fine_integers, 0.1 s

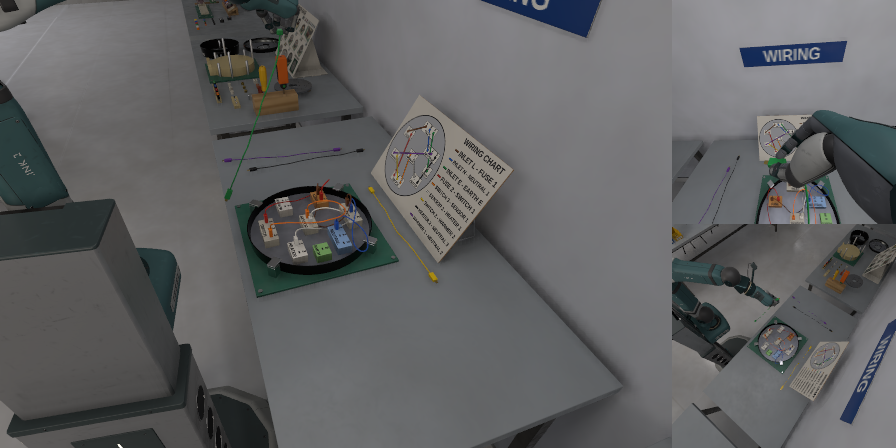R 379 -370 542, 68 -3 -74, -14 -98 -10, 1, tips 14 35 124, 16 57 125, 6 45 63. Base. Camera -512 -325 766, 75 -14 -65, -18 -98 0
37869,-37039,54174,-28817,2635,-11238,126,1432,3468,12413,1592,5728,12504,620,4461,6299,0,0,0

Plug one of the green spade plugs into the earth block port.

37858,-37053,54179,-28847,2648,-11196,0,1532,4068,12213,1693,5128,12304,613,4462,6354,11,0,-4
